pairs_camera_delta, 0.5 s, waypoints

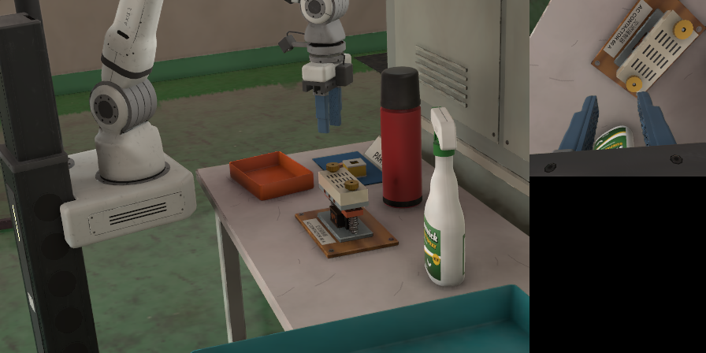R 121 -101 1651, 7 93 36, 52 -34 79, 37. Camera 1553, -8 -93 -36

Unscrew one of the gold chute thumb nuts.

position x=+13 y=+25 z=+12 rotation rx=+3.8 ry=+51.4 rz=+19.3
